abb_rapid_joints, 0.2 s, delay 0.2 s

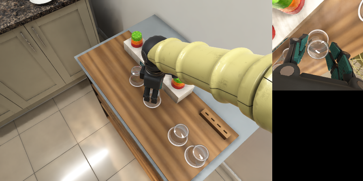R joints 140 22 34 110 -48 -54 -45, 684 -109 964, 0 -1 -100, -100 -9 0, 58. Torso joints 551. Camera 360 -203 1566, 44 23 -87, 41 -91 -3
MoveAbsJ [140.5,22.2,34.3,110.3,-48.0,-54.4,-45.1], vmax, fine, tool0;
g_MoveTo 58.3;
Set_torso [551.4];

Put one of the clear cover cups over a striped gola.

MoveAbsJ [139.5,21.8,33.5,110.7,-48.8,-52.8,-44.7], vmax, fine, tool0;
